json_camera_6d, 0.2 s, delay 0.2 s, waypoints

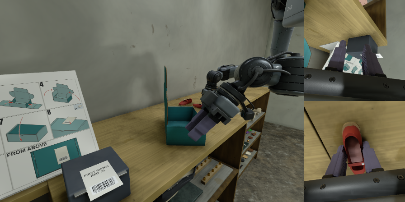R 366 36 1045, -12 91 40, -71 21 -67, 35. L 115 85 427, -63 73 25, -6 28 -96, 34. Base. Camera 349, -1 -96 -28
{"right": {"position": [0.366, 0.036, 1.045], "rotation": [0.692, 0.367, -0.622, -0.712, 0.206, -0.671], "gripper": 0.035}, "left": {"position": [0.115, 0.085, 0.427], "rotation": [0.773, 0.621, 0.132, -0.058, 0.277, -0.959], "gripper": 0.034}, "base": [0.000, 0.000, 0.000]}

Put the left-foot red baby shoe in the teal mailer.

{"right": {"position": [0.363, -0.034, 1.019], "rotation": [0.692, 0.365, -0.622, -0.713, 0.210, -0.669], "gripper": 0.030}, "left": {"position": [0.115, 0.084, 0.427], "rotation": [0.776, 0.618, 0.130, -0.056, 0.273, -0.960], "gripper": 0.034}, "base": [0.000, 0.000, 0.000]}
